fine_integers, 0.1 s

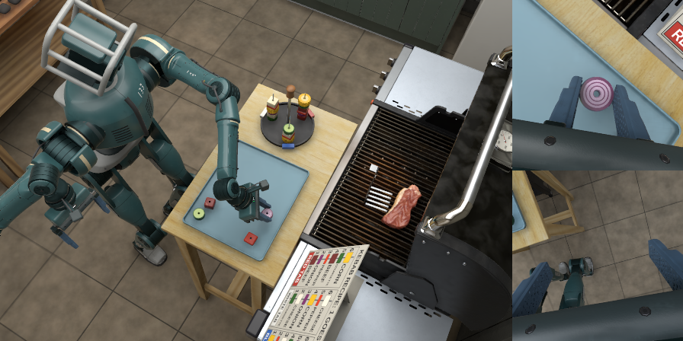R 303 -362 284, 29 -1 -96, 0 -100 1, 110. L 624 17 66, 48 33 -82, 57 -82 0, 36. Base. Camera 943 -515 1453, -27 40 -87, 83 56 0
30325,-36171,28447,30988,48,4660,11000,62419,1702,6595,-27006,-8518,-8624,3581,0,0,0

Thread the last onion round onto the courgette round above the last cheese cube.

30345,-36139,28479,30984,48,4662,11000,60853,5750,8800,-26014,-10309,-8250,3001,5,0,1
